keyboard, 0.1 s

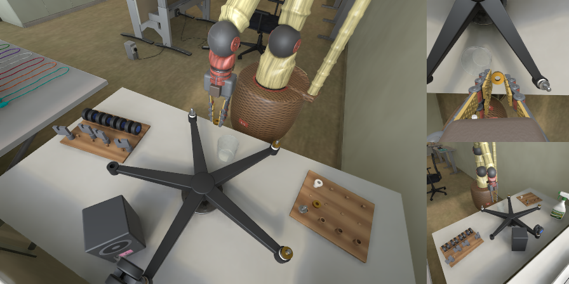R 41 493 512, 1 100 -1, -92 1 38, 25. Base. Camera 679, 4 78 63, 100 -6 0

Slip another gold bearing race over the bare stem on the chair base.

> a21 r2 w15 x25
